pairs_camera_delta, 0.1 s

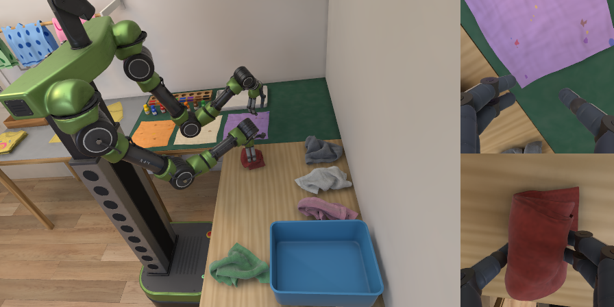R 99 9 1504, 16 71 68, 15 67 -73, 44, tips 0 -30 145, 12 31 146, -12 30 146. L 144 -231 1593, 17 73 66, 63 -60 50, 49, tips 0 34 145, 12 -32 147, -12 -33 147. Base. Camera 1062, -17 -73 -66

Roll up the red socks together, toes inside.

R: position x=-12 y=-14 z=+16 rotation rx=+5.9 ry=-3.1 rz=-1.1 grip=-2 thumb thumb_x=+0 thumb_y=+1 thumb_z=+0 index index_x=+0 index_y=-1 index_z=+0 middle middle_x=+0 middle_y=-1 middle_z=+0 | L: position x=+0 y=+0 z=+0 grip=+1 thumb thumb_x=+0 thumb_y=+0 thumb_z=+0 index index_x=+0 index_y=+0 index_z=+0 middle middle_x=+0 middle_y=+1 middle_z=+0 | base forward=+0 left=+0 turn_left=+0.0
